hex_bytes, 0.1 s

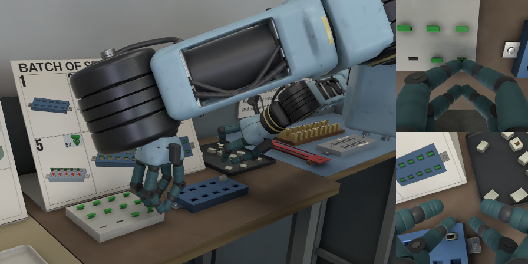R 99 322 975, -56 69 46, 79 28 54, 37, tips 19 -26 111, 19 27 111, -19 17 131, -19 -16 131. L -47 351 737, 1 100 0, 73 0 69, 0, tips 19 7 131, 19 -8 131, -19 -6 130, -19 5 131. Base. Camera 394, 2 27 96, 100 -8 0

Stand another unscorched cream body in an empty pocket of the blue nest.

83A8318217BD71B8B3AC68008008008008008008008008008008008007FD7F77D8800800800FFF800800800800800800800800800800800800800800800
